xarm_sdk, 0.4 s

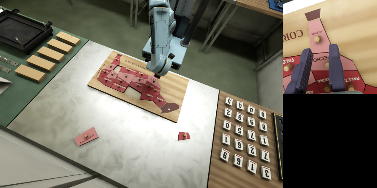R 445 98 85, -51 4 -86, 8 100 0, 26. Base. Camera 960 121 697, -48 -10 -87, -38 92 10
arm.set_servo_cartesian([444.7, 98.1, 85.1, 179.7, -30.5, 175.6])
arm.set_gripper_position(311)
base.move(0.0, 0.0, 0.0)

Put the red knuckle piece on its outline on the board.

arm.set_servo_cartesian([526.5, 168.6, 95.6, 179.8, -26.1, 139.0])
arm.set_gripper_position(310)
base.move(-0.1, -0.1, 0.0)
